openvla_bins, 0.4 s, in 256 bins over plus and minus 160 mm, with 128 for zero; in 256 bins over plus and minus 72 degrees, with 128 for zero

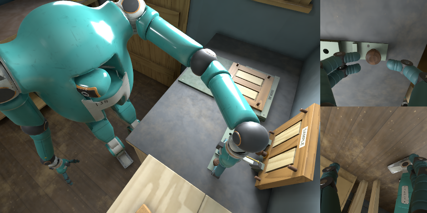R -594 450 1035, 21 65 73, -13 -72 68, 126, tips 0 -75 146, 12 74 147, -12 74 147. L 214 201 547, 1 55 83, -56 70 -46, 44, tips 0 31 130, 12 -30 131, -12 -30 130. Base. Camera 1461, -1 -55 -83

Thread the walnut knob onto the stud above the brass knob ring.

128 128 128 128 128 128 255 128 128 128 128 128 128 128 128 128 127 136 141 128 128 128 89 128 128 128 128 128 128 128 128 128 128 128 128
